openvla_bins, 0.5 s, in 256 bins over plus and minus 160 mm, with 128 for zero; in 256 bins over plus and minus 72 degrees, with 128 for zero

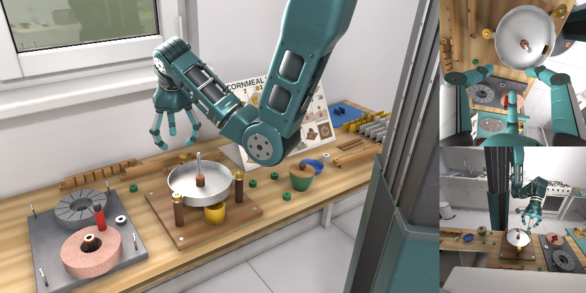R -114 -19 887, 1 87 50, 27 48 -84, 62, tips 0 -47 153, 30 18 153, -31 18 153. Base. Camera 633, -2 -87 -50

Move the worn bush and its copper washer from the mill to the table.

168 137 140 128 137 133 47 128 141 126 117 121 123 140 120 123 128 128 128
